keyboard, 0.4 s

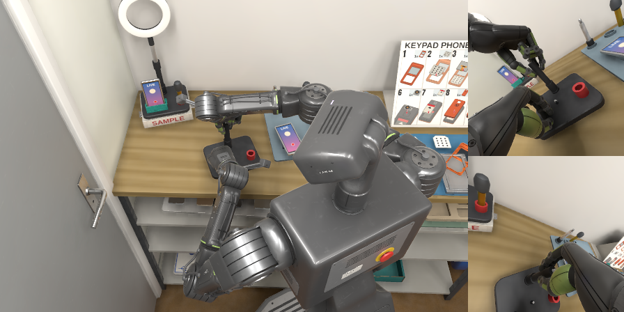R -80 1040 943, 0 100 0, 48 0 88, 10, tips 15 34 124, 24 56 126, 6 62 125, -10 42 56, -22 42 51. L -84 1116 847, -9 95 28, 31 30 -90, 2, tips 15 -39 123, 24 -56 125, 6 -56 125, -10 -40 66, -22 -39 60. Base. Camera 1148, -4 78 62, 100 5 0

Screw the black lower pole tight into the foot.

R> d1 q27 z9 thumb -2 -17 3 index 1 14 2 middle 0 10 1 ring 0 -1 0 L> z22 thumb -1 1 0
